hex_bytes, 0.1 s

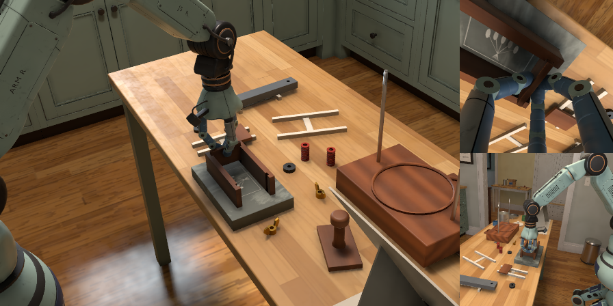R -69 702 1020, 1 100 -6, -46 6 88, 3, tips 0 -12 146, 5 6 144, -6 6 144. Base. Camera 779, -5 57 82, 100 8 0

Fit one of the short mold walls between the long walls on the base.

7FD80682A800800800F03800800800800800800800800800800800800
